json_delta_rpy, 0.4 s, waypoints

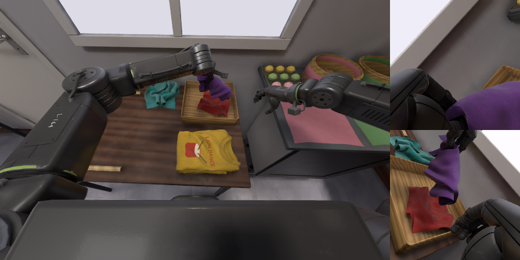R 478 -267 946, 12 8 -99, 84 52 14, 50, tips 13 8 104, 17 71 105, 3 71 105, -10 71 102, -23 72 92. L 620 -65 966, 20 -5 -98, -94 27 -20, 0, tips 15 -31 104, 19 -44 106, 4 -42 106, -11 -39 102, -23 -40 92. Base. Head 0 58. Camera 123 -2 1336, 53 0 -85, 0 -100 0

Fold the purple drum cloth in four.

{"right": {"position": {"x": 7.2, "y": -0.1, "z": -2.0}, "rotation": {"roll": -0.4, "pitch": 0.1, "yaw": 1.6}, "grip": 0.63, "thumb": {"thumb_x": 0.1, "thumb_y": 0.1, "thumb_z": 0.0}, "index": {"index_x": 0.6, "index_y": 0.8, "index_z": 0.0}, "ring": {"ring_x": 0.0, "ring_y": -0.1, "ring_z": 0.0}, "little": {"little_x": 0.2, "little_y": -0.5, "little_z": -0.4}}, "left": {"position": {"x": 16.8, "y": 2.4, "z": -1.6}, "rotation": {"roll": -3.1, "pitch": 0.1, "yaw": 1.1}, "thumb": {"thumb_x": 0.6, "thumb_y": -24.7, "thumb_z": -11.2}, "index": {"index_x": -3.0, "index_y": 17.8, "index_z": -8.0}, "middle": {"middle_x": -0.5, "middle_y": 8.0, "middle_z": -4.4}, "ring": {"ring_x": 0.2, "ring_y": 0.9, "ring_z": -0.4}, "little": {"little_x": -0.1, "little_y": -0.4, "little_z": 0.0}}, "base": {"forward": -0.1, "left": 0.0, "turn_left": 0.0}, "head": {"pan": 0.1, "tilt": -0.1}}
